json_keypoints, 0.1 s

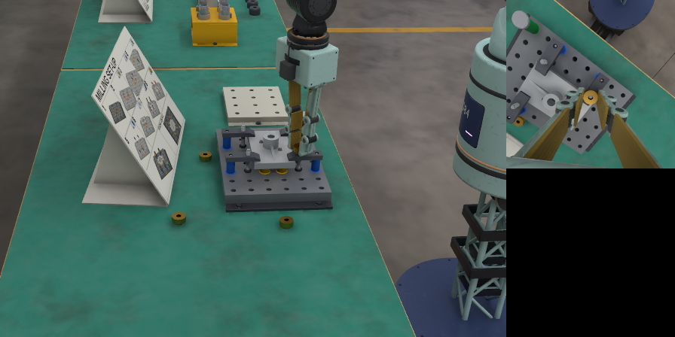R 606 160 99, 0 0 -100, -48 88 0, 28. Camera 902 1644 904, -11 -86 -50, -99 11 3
{"arm": {"points": [606.1, 160.0, 219.3, 617.4, 138.9, 99.3, 594.0, 181.2, 99.4]}}

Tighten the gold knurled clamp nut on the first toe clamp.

{"arm": {"points": [605.3, 159.8, 219.3, 621.2, 132.3, 99.3, 590.3, 187.9, 99.4]}}
